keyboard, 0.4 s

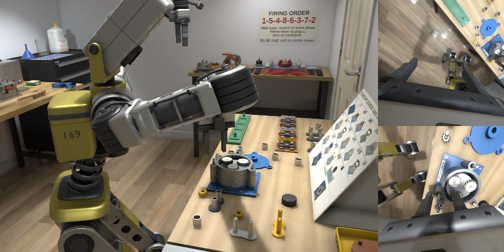R 70 423 934, 1 100 0, 97 -1 23, 43. L -33 137 1342, 0 100 0, 24 0 -97, 110. Base. Camera 1366, -1 35 94, 100 3 0

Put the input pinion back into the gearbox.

R> d9 f4 w75 j1
